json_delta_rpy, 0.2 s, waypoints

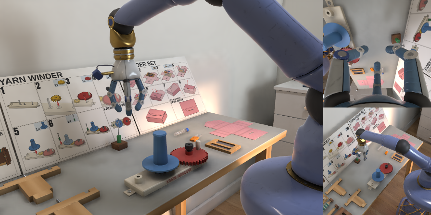R 587 27 162, -1 -1 -100, 65 -76 0, 47, tips 0 -32 146, 27 16 146, -27 16 146. Base. Camera 80 646 378, 51 -82 -26, -85 -52 -3

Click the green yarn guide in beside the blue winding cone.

{"arm": {"position": {"x": 46.9, "y": -20.4, "z": -9.3}, "rotation": {"roll": 0.1, "pitch": -0.5, "yaw": 13.5}, "thumb": {"thumb_x": 0.0, "thumb_y": 0.8, "thumb_z": -0.2}, "index": {"index_x": 0.3, "index_y": 0.2, "index_z": 0.1}, "middle": {"middle_x": 0.7, "middle_y": -0.4, "middle_z": -0.1}}}
